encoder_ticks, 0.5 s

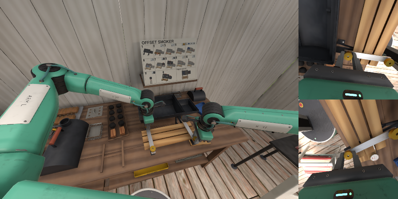R joints 93 54 -105 130 -98 79 165, 430 -215 162, 1 1 -100, 100 2 1, 26. L joints 98 26 -109 113 -89 72 -166, 487 55 163, 0 0 -100, -95 -32 0, 26. Torso joints 637. Base. Head 6 41. Camera 140 8 676, 75 8 -66, 10 -99 0
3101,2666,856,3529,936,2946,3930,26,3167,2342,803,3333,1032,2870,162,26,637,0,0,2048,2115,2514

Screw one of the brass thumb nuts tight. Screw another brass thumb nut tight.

3100,2667,856,3531,937,2946,3931,36,3167,2344,803,3334,1033,2871,165,36,637,0,0,2048,2115,2515
